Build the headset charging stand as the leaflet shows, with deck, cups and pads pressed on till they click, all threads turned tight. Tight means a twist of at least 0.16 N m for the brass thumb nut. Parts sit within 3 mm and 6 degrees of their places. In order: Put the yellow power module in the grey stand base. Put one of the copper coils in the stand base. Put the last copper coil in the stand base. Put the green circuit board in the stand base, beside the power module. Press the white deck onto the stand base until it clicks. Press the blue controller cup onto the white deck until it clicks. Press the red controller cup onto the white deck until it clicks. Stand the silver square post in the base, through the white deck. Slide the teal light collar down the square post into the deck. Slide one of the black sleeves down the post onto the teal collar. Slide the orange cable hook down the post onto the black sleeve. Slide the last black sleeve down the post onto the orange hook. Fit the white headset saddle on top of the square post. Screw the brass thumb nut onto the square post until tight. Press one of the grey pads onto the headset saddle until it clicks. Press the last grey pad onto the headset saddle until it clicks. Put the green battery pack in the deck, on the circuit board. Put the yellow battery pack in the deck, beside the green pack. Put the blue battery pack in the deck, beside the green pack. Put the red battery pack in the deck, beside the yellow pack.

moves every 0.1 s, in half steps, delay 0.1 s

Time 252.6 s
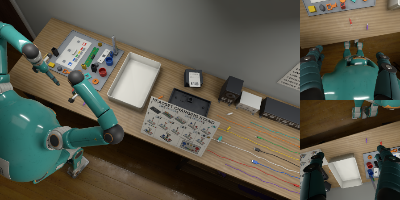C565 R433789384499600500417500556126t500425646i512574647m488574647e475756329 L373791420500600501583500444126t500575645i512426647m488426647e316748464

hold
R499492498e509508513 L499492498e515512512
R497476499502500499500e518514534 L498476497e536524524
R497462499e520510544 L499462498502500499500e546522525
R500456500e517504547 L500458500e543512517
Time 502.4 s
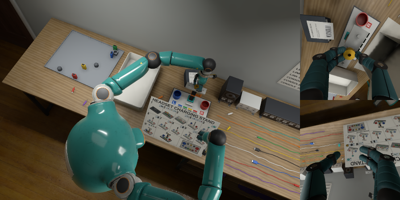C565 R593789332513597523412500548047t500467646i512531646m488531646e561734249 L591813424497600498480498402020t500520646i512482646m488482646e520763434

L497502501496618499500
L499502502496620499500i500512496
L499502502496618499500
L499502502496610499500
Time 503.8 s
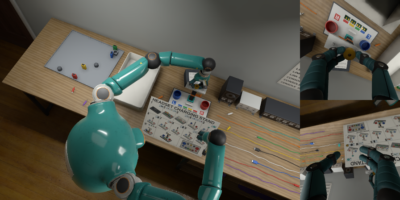C565 R593789332513597523412500548047t500467646i512531646m488531646e561734249 L591813425497600498401497486025t500522646i512480646m488480646e520764435

L501498498504390501500
L501498498504388501500i500499500
L503500499504386501500
L503500499502386501500
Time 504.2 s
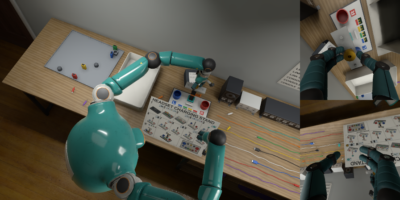C565 R593789332513597523412500548047t500467646i512531646m488531646e561734249 L591813425497600499442497419030t500525646i512478646m488477646e520763434

L503500499504386501500
L502500501504386501500
L502500501504386501500
L501500503504386501500m500499500
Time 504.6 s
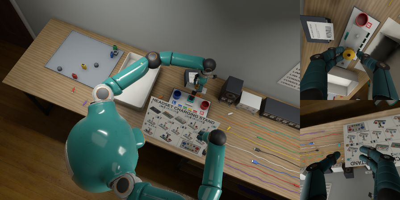C565 R593789332513597523412500548047t500467646i512531646m488531646e561734249 L592813424497600498522499403030t500525646i512478646m488477646e520763434

L502500501504386501500i500499500
L502500501504386501500
L502498501504386501500e501490496
L499500502502388501500
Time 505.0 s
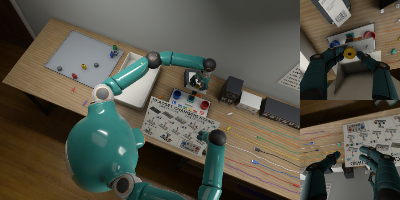C565 R593789332513597523412500548047t500467646i512531646m488531646e561734249 L592813425497600499588502452031t500525646i512477646m488476646e520761433

L499500502502386501500
L499500502503386503500
L499500502503388503500
L499500502504386501500
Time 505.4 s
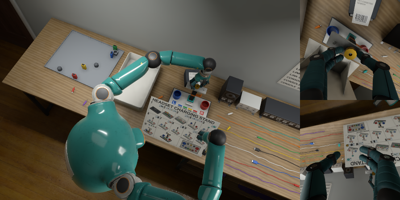C565 R593789332513597523412500548047t500467646i512531646m488531646e561734249 L592813425497600498594503534031t500525646i512477646m488476646e520760433

L499500502504386501500
L499498502504386501500
L497500501504386501500
L498500499504388501500e498488499
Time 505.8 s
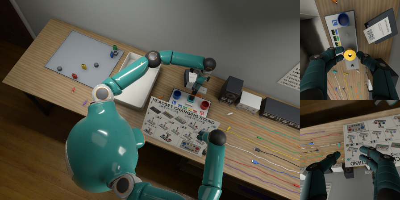C565 R593789332513597523412500548047t500467646i512531646m488531646e561734249 L592813426497600499537502593031t500525646i512477646m488476646e520759434

L498500499502386501500
L498498499502386501500
L497500501503386503500
L498500499503396503500
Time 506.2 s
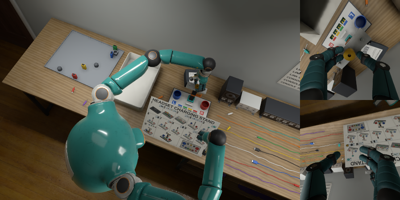C565 R593789332513597523412500548047t500467646i512531646m488531646e561734249 L591813425498600498455500589031t500525646i512477646m488476646e519757434

L500500500502434501500
hold
hold
L500500500500500500500
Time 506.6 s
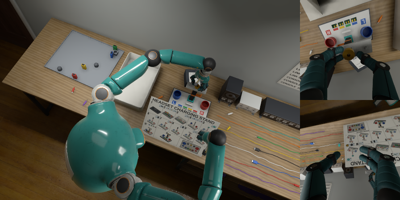C565 R593789332513597523412500548047t500467646i512531646m488531646e561734249 L591813425497600498423499564031t500525646i512477646m488476646e519757433

hold
Lt500495499i500503500m500504500
Lt500494499i500504500
Lm500504500
Lt500497500i500504500m500501500
Lt500497499i500501499m500502499
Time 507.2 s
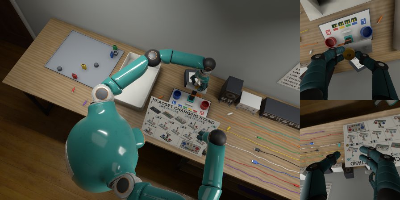C565 R593789332513597523412500548047t500467646i512531646m488531646e561734249 L591813425497600498423499564024t500521646i512480646m488479647e519757433

Lt500492497i500505498m500507498
Lt500486495i500509497m500511497
Lt500486494i500510497m500512496
L500500500500508500500i500510497
L500500500498548499500t500487495i500510497m500512496
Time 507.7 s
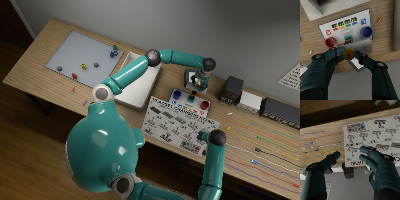C565 R593789332513597523412500548047t500467646i512531646m488531646e561734249 L591813425497600498424499565021t500518645i512481646m488480646e519757433

L502500501496590499500
L502500501496608499500
L503500499496612499500
L503500499496614499500
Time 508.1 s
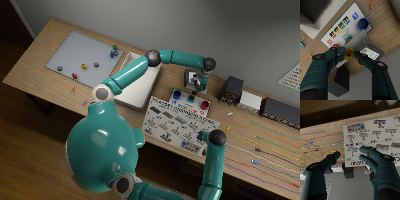C565 R593789332513597523412500548047t500467646i512531646m488531646e561734249 L592813426497600498479501598020t500518645i512481646m488480646e520759433

L503500499497614497500
L503500499497614497500
L501500498496614499500
L501500498498614499500
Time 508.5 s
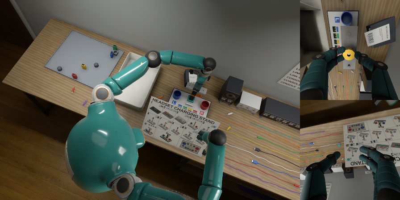C565 R593789332513597523412500548047t500467646i512531646m488531646e561734249 L592813426498600498559503581020t500518645i512481646m488480646e520760433

L501500498496616499500
L501500498496614499500
L499500497496612499500
L499500497496614499500
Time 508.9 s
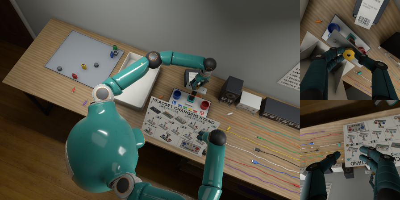C565 R593789332513597523412500548047t500467646i512531646m488531646e561734249 L593813425497600498600503509020t500518645i512481646m488480646e520761433

L499500497496614499500
L499500497496614499500
L498500499496614499500
L498500499496616499500
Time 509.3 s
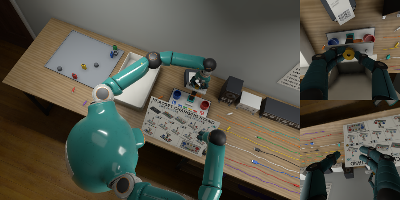C565 R593789332513597523412500548047t500467646i512531646m488531646e561734249 L592813425497600498572501431020t500518645i512481646m488480646e520762434

L498500499496614499500
L498500499496614499500
L498500499496614499500
L498500499497616497500
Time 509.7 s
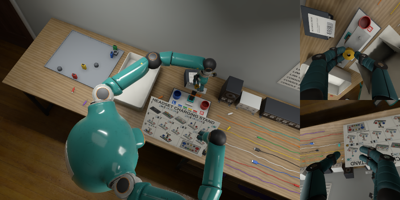C565 R593789332513597523412500548047t500467646i512531646m488531646e561734249 L592813425497600498496498400020t500518645i512481646m488480646e520763434

L498500499497614497500
L497500501496614499500
L497500501496614499500
L499500502496614499500
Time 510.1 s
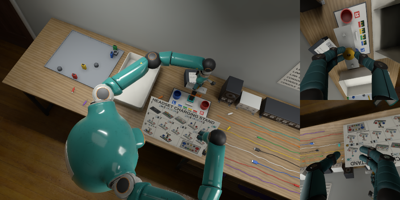C565 R593789332513597523412500548047t500467646i512531646m488531646e561734249 L592813425498600498422497437020t500518645i512481646m488480646e520764435

L499500502498606499500
L499500502498568499500
hold
L500500500499504502500
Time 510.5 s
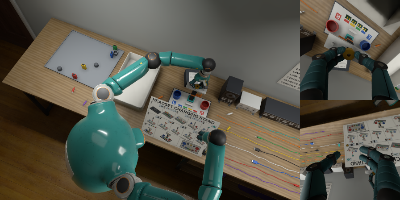C565 R593789332513597523412500548047t500467646i512531646m488531646e561734249 L592813425498600498400498493020t500518645i512481646m488480646e520765435

hold
hold
Lt500488496i500508498m500511497
Lt500495498i500504499m500505499
L500500500500498500500t500501500i500499500m500499500
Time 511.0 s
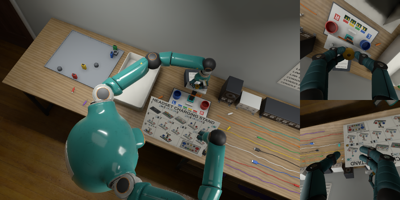C565 R593789332513597523412500548047t500467646i512531646m488531646e561734249 L592813425497600498400497493021t500519645i512481646m488480646e520764434

L500500500500488500500t500502500i500498500m500498500
L498502499502450501500t500502500i500497500m500497500e497492501
L500502500504410501500t500502500
L501498498504390501500
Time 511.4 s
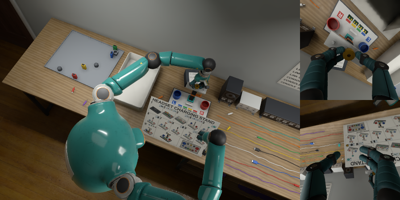C565 R593789332513597523412500548047t500467646i512531646m488531646e561734249 L591813425497600499409497459027t500522645i512478646m488477646e520763434

L501500498502386501500
L503500499504386501500m500501500
L502500501504386501500
L503500499504386501500t500501500
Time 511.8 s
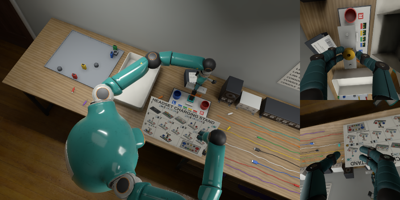C565 R593789332513597523412500548047t500467646i512531646m488531646e561734249 L592813425497600498470498405028t500522645i512478646m488477646e520763434

L502500501504386501500
L502500501504388501500
L502500501502386501500
L500500500502386501500t500501500i500499500m500499500
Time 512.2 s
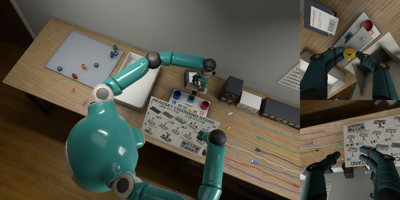C565 R593789332513597523412500548047t500467646i512531646m488531646e561734249 L592813425498600498552500415028t500523645i512478646m488478646e520762434

L499500502503388503500
L502500501503386503500t500501500
L502500501504386501500t500501500i500499501m500499500e501488496
L499500502504386501500
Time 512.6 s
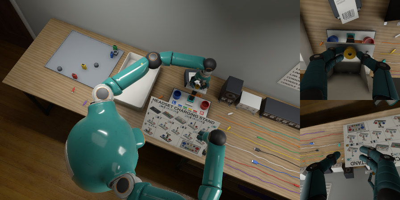C565 R593789332513597523412500548047t500467646i512531646m488531646e561734249 L592814425497600498598502482031t500524645i512477646m488477646e520761433

L499498502504386501500
L499500502503386503500
L499500502504388501500
L499500502504386501500
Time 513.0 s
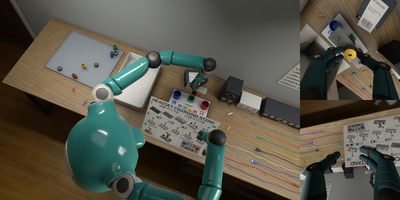C565 R593789332513597523412500548047t500467646i512531646m488531646e561734249 L592813425497600498579503562032t500525645i512476647m488476646e520760433

L499500502504386501500
L498500499504386501500
L498500499504388501500
L497500501502386501500
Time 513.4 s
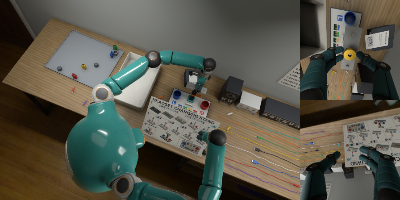C565 R593789332513597523412500548047t500467646i512531646m488531646e561734249 L592813425497600499506501600032t500525645i512476647m488476646e520759433

L497500501502386501500
L498500499503386503500
L500498500503394503500
L500498500502432501500
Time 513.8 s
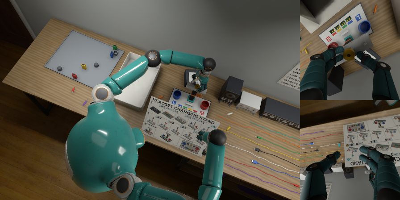C565 R593789332513597523412500548047t500467646i512531646m488531646e561734249 L592813425497600498431499572032t500525645i512476647m488476646e520758433

hold
hold
hold
Lt500496500i500505500m500504500
hold
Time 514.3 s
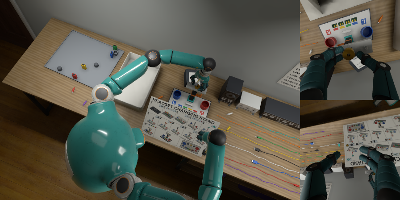C565 R593789332513597523412500548047t500467646i512531646m488531646e561734249 L592813425497600498423499564031t500525645i512476647m488476646e519758433

Lt500496500i500505500m500505500
Lt500496500i500504500m500505500
Lt500495499i500504499m500503499
Lt500490496i500508497m500507497
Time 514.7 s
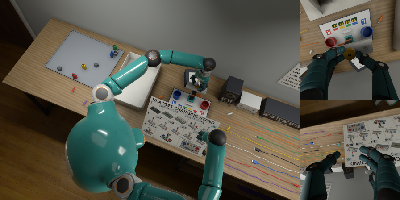C565 R593789332513597523412500548047t500467646i512531646m488531646e561734249 L592813425497600498423499564023t500521646i512481647m488480647e519758433

L500502500500508500500t500486494i500511495m500510496
L502502501498546499500
L504500501498588499500t500486495i500511497m500511497
L504500501496610499500i500511497
